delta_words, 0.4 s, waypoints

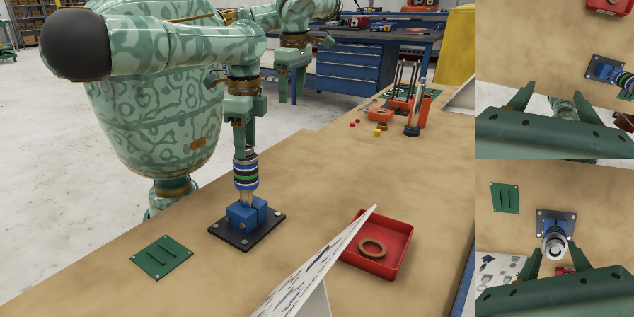R 5 297 633, -1 100 -1, 36 1 93, 52. L 134 244 838, 0 100 0, -63 0 -77, 75. Base. Camera 510, -2 46 89, 100 4 0

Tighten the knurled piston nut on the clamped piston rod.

R right 1 up 1 ccw 52 L tipaway 0 B500500500
